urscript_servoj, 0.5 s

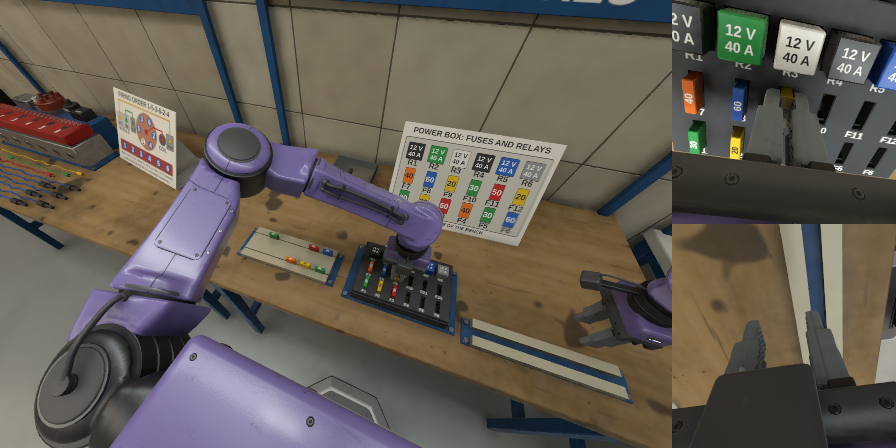R joints 159 56 5 112 -45 -73 132, 443 -387 116, 0 0 -100, -100 -4 0, 38. L joints 106 13 64 96 -54 -79 -78, 451 -9 59, 0 0 -100, 5 -100 0, 10. Torso joints 733. Base. Head 22 51. Camera 121 29 623, 58 24 -78, 38 -92 0
servoj([2.7725, 0.9848, 0.0891, 1.9610, -0.7883, -1.2809, 2.3067]) # right
rq_move(152) # right
servoj([1.8463, 0.2305, 1.1140, 1.6806, -0.9369, -1.3749, -1.3685]) # left
rq_move(227) # left
set_torso([0.733])
set_base([0.000, 0.000, 0.0000])
set_head([0.3923, 0.8884])

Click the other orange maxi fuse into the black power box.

servoj([2.7731, 0.9853, 0.0882, 1.9622, -0.7894, -1.2802, 2.3072]) # right
servoj([1.8796, 0.2505, 1.1194, 1.7022, -0.9068, -1.3909, -1.3535]) # left
rq_move(196) # left
